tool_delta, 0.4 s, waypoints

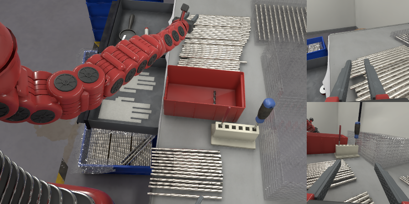R 162 844 178, 57 7 82, 82 -3 -57, 80. L 159 873 973, 40 36 84, 91 -6 -41, 29. Camera 1642, 0 85 53, 100 0 0

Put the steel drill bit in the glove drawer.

R500500500500500500500 L499628375519450492497
